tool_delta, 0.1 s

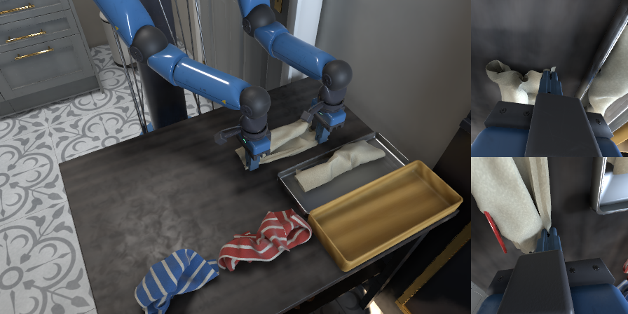R 42 776 643, 1 100 0, 47 0 -88, 4. L 249 777 744, 0 100 -1, 46 0 -89, 2. Base. Camera 790, 0 76 65, 100 1 0

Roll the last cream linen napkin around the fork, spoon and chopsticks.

R500500501500500500501 L500499504500500500501 B500500500
